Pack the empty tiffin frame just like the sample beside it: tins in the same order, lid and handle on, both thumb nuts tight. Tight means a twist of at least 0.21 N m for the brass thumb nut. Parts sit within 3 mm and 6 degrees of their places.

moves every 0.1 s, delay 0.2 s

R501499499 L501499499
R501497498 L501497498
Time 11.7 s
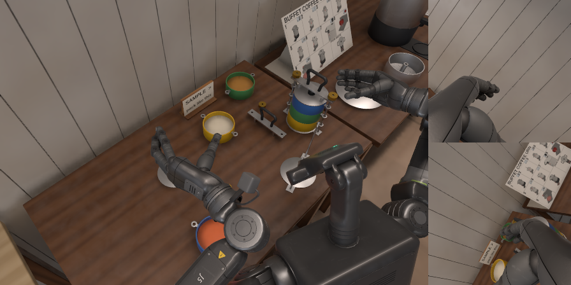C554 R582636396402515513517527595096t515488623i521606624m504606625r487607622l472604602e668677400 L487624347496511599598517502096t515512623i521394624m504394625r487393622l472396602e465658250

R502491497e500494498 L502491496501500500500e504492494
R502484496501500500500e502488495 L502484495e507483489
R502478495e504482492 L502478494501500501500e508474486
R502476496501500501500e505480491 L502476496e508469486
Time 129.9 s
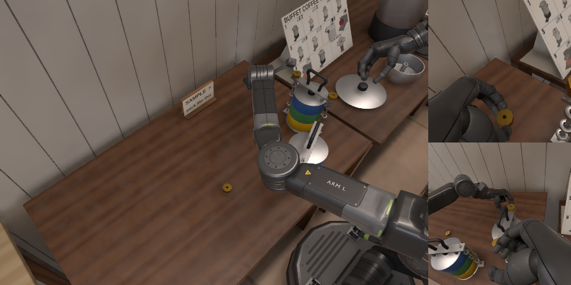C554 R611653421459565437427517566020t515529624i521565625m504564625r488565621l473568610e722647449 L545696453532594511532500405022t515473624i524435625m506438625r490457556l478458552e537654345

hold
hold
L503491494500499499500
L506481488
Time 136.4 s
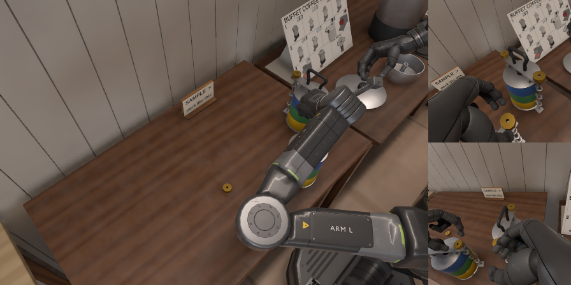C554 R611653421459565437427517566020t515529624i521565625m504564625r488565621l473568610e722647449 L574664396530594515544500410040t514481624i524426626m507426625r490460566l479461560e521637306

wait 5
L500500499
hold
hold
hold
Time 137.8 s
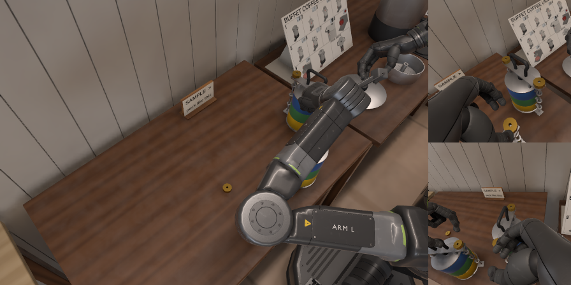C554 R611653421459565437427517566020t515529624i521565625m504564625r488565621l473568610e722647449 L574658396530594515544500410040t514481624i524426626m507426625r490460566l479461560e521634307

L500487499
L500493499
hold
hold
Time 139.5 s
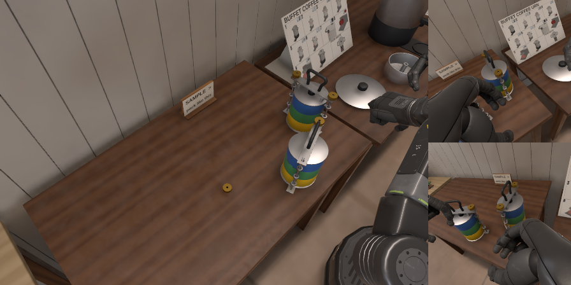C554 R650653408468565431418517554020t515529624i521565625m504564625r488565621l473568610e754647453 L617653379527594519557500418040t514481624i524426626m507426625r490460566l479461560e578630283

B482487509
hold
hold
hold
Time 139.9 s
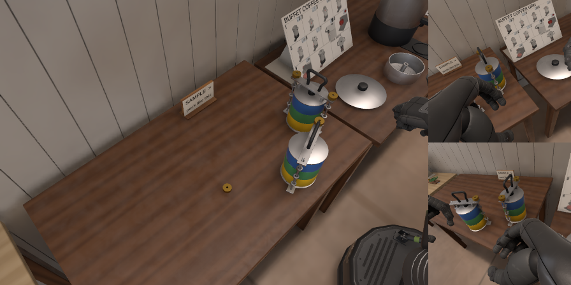C554 R658653407470565430416517552020t515529624i521565625m504564625r488565621l473568610e760648454 L626653376527594520560500420040t514481624i524426626m507426625r490460566l479461560e590630279

R490499502500501500500 L489499499500498500500t501503500i499496500m500497500 B499500500
R484499505500502500500 L481497498500495500500
R472499508500503500500 L467497495500491500500i500497500
R461499511500504500500 L455498494500489500500
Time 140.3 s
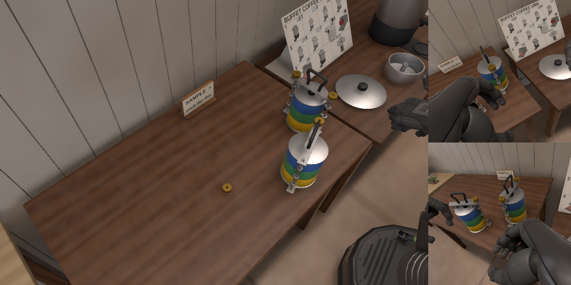C554 R654653408470565431417518553020t515529624i521565625m504564625r488565621l473568610e756649455 L621653376527594521562500422044t515483624i523424626m507423625r490460566l479461560e590630278

R451499512500505500500 L446498493500487500500t500501500
R449499513501506500500 L443498493500486500500
R450499513501506500500 L444498493501486500500
R452499513501506500500 L445498493501486500500e502499490
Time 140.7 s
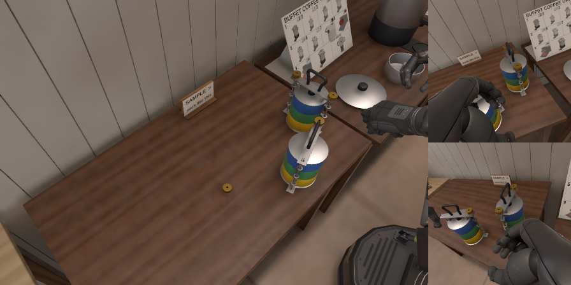C554 R635653413466566433420518558020t515529624i521565625m504564625r488565621l473568610e738653457 L600652374523594525575500434046t515484624i524423626m507423625r490460566l479461560e590632272

R456499512500506500500 L446498493500486501500e501499495
R461499511500505500500 L446497494500486501500e500499500
R470499508500504500500 L446499495500487500500
R480498506 L445498495500486501500
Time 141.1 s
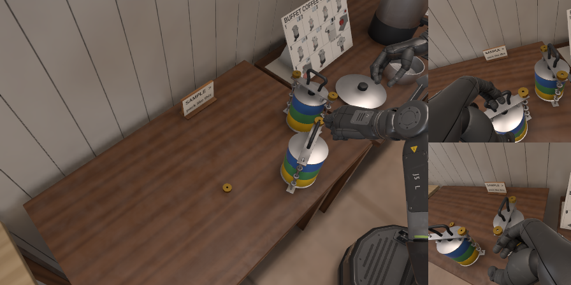C554 R616653418462566435425518563020t515529624i521565625m504564625r488565621l473568610e720654455 L577652371518594529587500450046t515484624i524423626m507423625r490460566l479461560e591632269

R492498503501502501500 L446499494500486501500
L446499494500486501500
L447502495500487500500
L450505495500487501500
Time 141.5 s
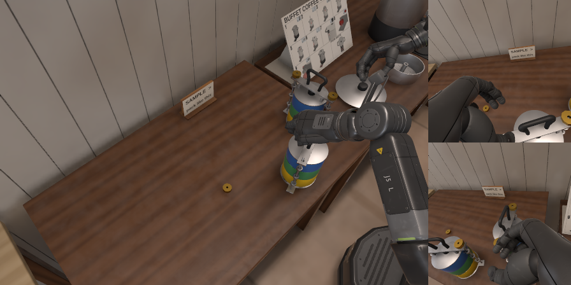C554 R611653420460566437426518565020t515529624i521565625m504564625r488565621l473568610e716654454 L553652369512594532595499468046t515484624i524423626m507423625r490460566l479461560e590632273

L455512496500488501500e499501513
L460519496500489501500
R501499499 L468524497501492501500
L476528498501493501500
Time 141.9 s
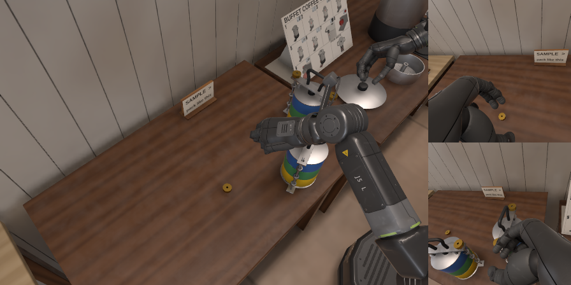C554 R611653420460566437427518566020t515529624i521565625m504564625r488565621l473568610e716654454 L533657367506594533599499484046t515484624i524423626m507423625r490460566l479461560e589633279

L482530499500495501500
L486531499500496500500
L487531498500496500500
L488530499500496501500
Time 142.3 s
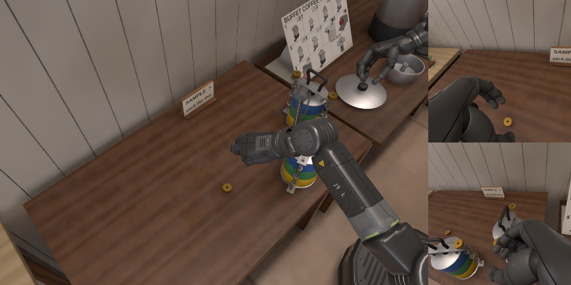C554 R611653420460566437427518566020t515529624i521565625m504564625r488565621l473568610e716654454 L524670367504594534600499492046t515484624i524423626m507423625r490460566l479461560e589639282

L488530499500497501500
L488531499500497500500e501511508
L488531498500496500500e501510509
L488531498500496501500
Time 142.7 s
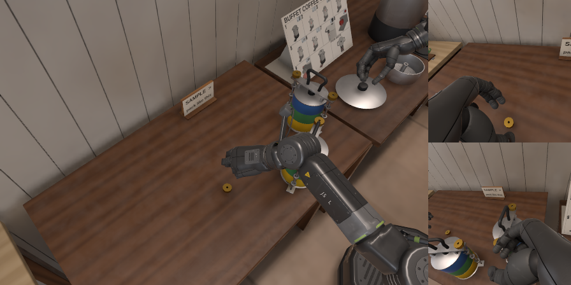C554 R611653420460566437427518566020t515529624i521565625m504564625r488565621l473568610e716654454 L518683366502594534600499496046t515484624i524423626m507423625r490460566l479461560e589644284

L488530498500497501500
L488531498500497500500
L488530499500497500500
L489529499500496501500
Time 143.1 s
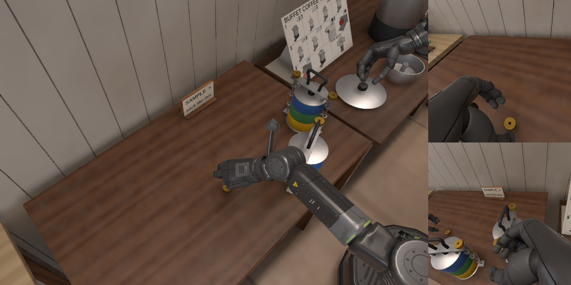C554 R611653420460566437427517566020t515529624i521565625m504564625r488565621l473568610e716654454 L512696366500594534600499501046t515484624i524423626m507423625r490460566l479461560e590649289

L491524499
L494517499501498500500
L497508499
hold
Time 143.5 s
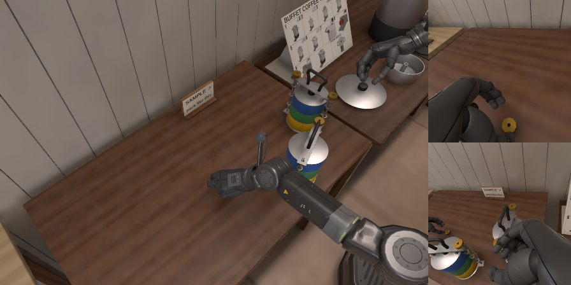C554 R611653420460566437427518566020t515529624i521565625m504564625r488565621l473568610e716654454 L508707365499594534600499505046t515484624i524423626m507423625r490460566l479461560e591654295

hold
hold
L501499499
hold
R501498499
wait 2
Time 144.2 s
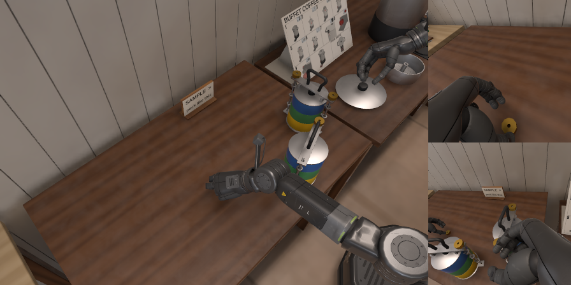C554 R611653420460566437427518566020t515529624i521565625m504564625r488565621l473568610e716654454 L507708365499594535600499505046t515484624i524423626m507423625r490460566l479461560e591655296

hold
L503504500499500501500
L505510500
L505514500
L502512500
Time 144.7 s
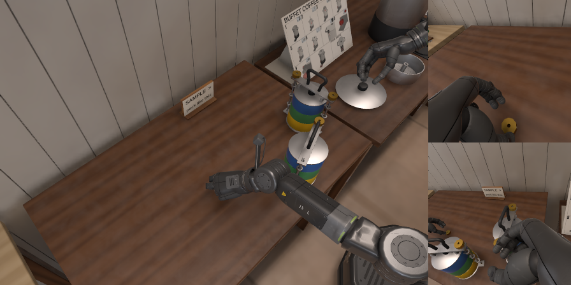C554 R611653420460566437427518566020t515529624i521565625m504564625r488565621l473568610e716654454 L508709365498594534600500505046t515484624i524423626m507423625r490460566l479461560e591656295

L501510500
L502509500
L502505500
hold
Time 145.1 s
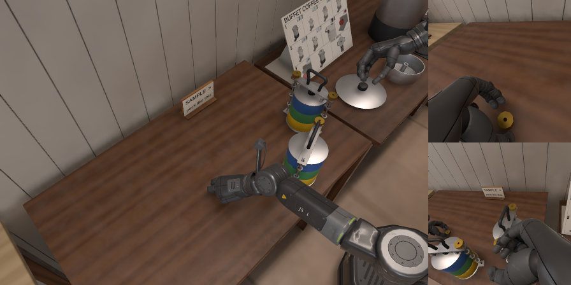C554 R611653420460566437427518566020t515529624i521565625m504564625r488565621l473568610e716654454 L509715365498594534600500505046t515484624i524423626m507423625r490460566l479461560e592658296

hold
hold
R501499499 Lm499499500
L502499500
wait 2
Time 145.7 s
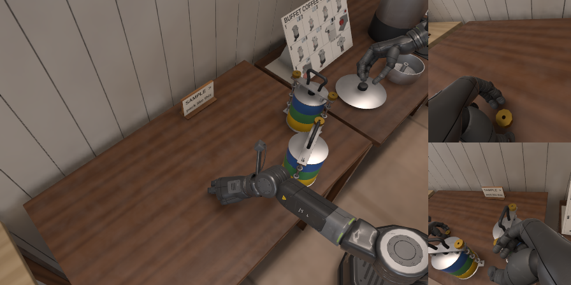C554 R611653420460566437427518566020t515529624i521565625m504564625r488565621l473568610e716654454 L509716366498594534600500505046t515484624i524423626m506423625r490460566l479461560e592658297

hold
Lt500495500i500505500m500505500
hold
Li500506500
Lt500496500i500506500m500505500
Lt500496500i500506500
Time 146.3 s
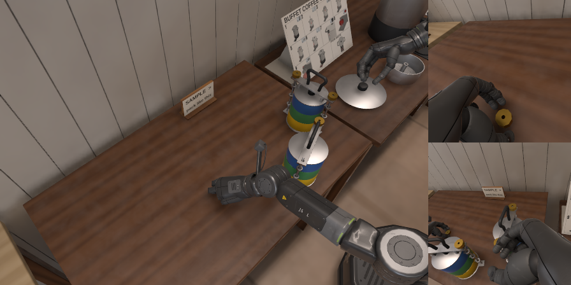C554 R611653420460566437426518565020t515529624i521565625m504564625r488565621l473568610e716654454 L509716366498594534600500505039t515480624i524427626m506426625r490460566l479461560e592658296

Li500506500m500505500
Lt500496500i500506500m500504500
Lt500496500i500506500m500504500
Lt500496500i500504500m500504500
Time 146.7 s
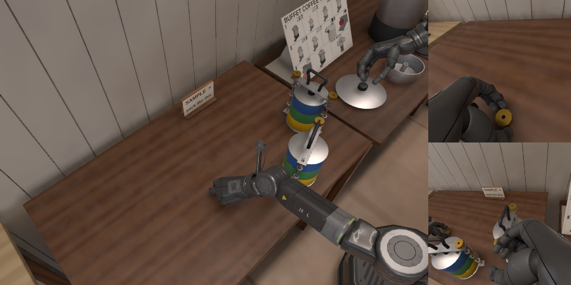C554 R611653419460566437426518565020t515529624i521565625m504564625r488565621l473568610e716654454 L509716366498594534600500505029t515476624i524434626m506430625r490460566l479461560e592658296

Lt500501500i499501499m500504500
Lm500504500
Lm500504500
Lm500504500
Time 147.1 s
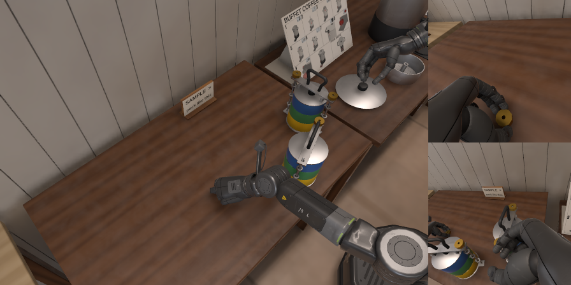C554 R611653419460566437426518565020t515529624i521565625m504564625r488565621l473568610e716654454 L509716366498594534600500505025t515476625i524436626m506435625r490460566l479461560e592658296

Li501500500m500504500
Lt500494499i500501500m500500499
Lt500489498i500503499m500502499r500500498l500500498
Lt500486497i499505499m500503498r500500497l501500497
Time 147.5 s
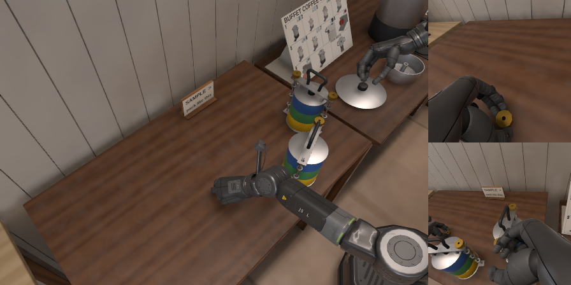C554 R611653419460566437426518566020t515529624i521565625m504564625r488565621l473568610e716654454 L509716366498594534600500505025t515477625i524436625m506438625r490460566l479461560e592658296

Lt500492498i499503499m500503499
Li499504499r500500497l501499497
Lr500500497
Ll500500498
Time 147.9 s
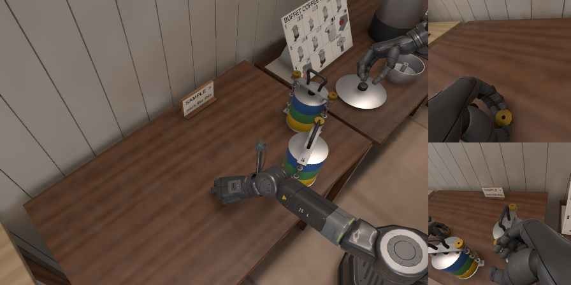C554 R611653420460566437427518566020t515529624i521565625m504564625r488565621l473568610e716654454 L509716366498594534600500505023t515474624i523436625m506437625r490460563l479461556e592658296

Lr500500497l500500498
hold
L501498499
L501493499r500499498l500499498
L501486499500499500500e498491499
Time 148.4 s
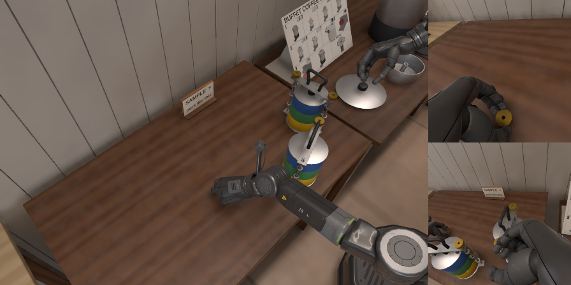C554 R611653420460566437426518566020t515529624i521565625m504564625r488565621l473568610e716654454 L509716366498594534600500505023t515474624i523436625m506437625r491460559l479460553e592658296

L501477500e497487496
L503469499r499499499l500499499e496485493
L507466498500499500500
L511467499500498500500
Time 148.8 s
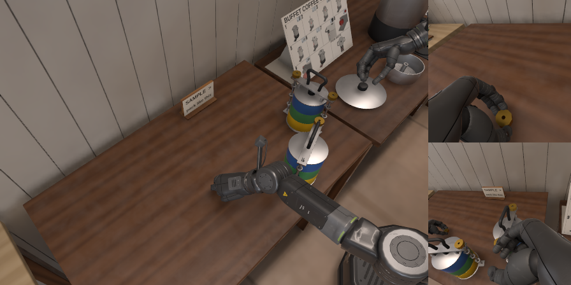C554 R611653420460566437427518565020t515529624i521565625m504564625r488565621l473568610e716654454 L509708365498594534600500506023t515474624i523436625m506437625r490459557l478459552e590654294

L513475499500497500500t501492499m500504499r500498499
L511481500t501491498
L507488499500499500500t501489498i499505498m500505498
hold
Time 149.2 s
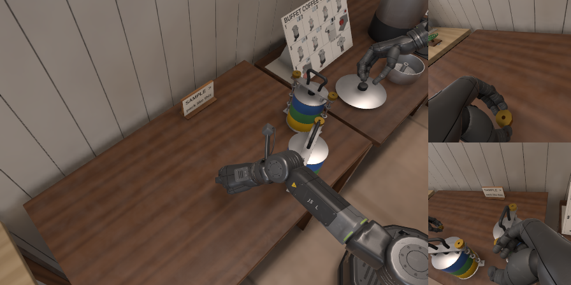C554 R611653419460566437426517566020t515529624i521565625m504564625r488565621l473568610e716654454 L513697365496594534600501510023t515474624i523436625m506437625r490457556l478458551e589650289

Li500506499m499506498
hold
hold
L506491500500499500500
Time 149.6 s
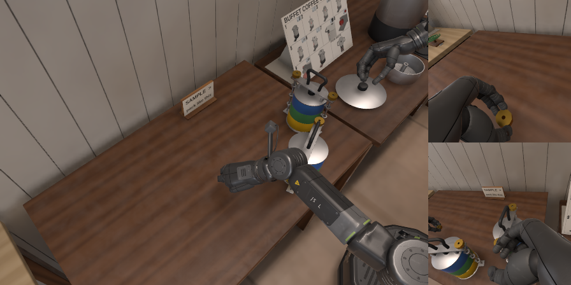C554 R611653420460566437427518566020t515529624i521565625m504564625r488565621l473568610e716654454 L514696365496594534600500510022t515474624i524437625m506438625r490457556l478458551e589649288

L512482500500498500500
L518471499500496500500
L524463499500495500500
L527458499500495500500e499480490
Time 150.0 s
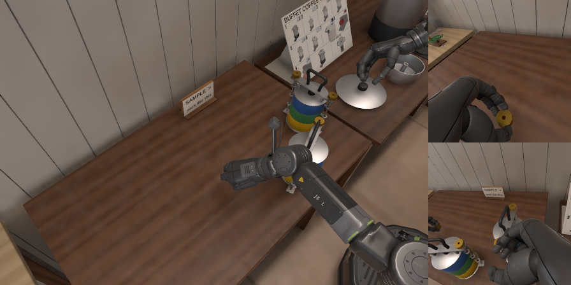C554 R611653419460566437426518565020t515529624i521565625m504564625r488565621l473568610e716654454 L518690365495594534599500513022t515474624i524437626m506438625r490457556l478458551e589647285

L529456500500495500500
L530456500500494499500
L533458500500494499500
L538464500500493499500
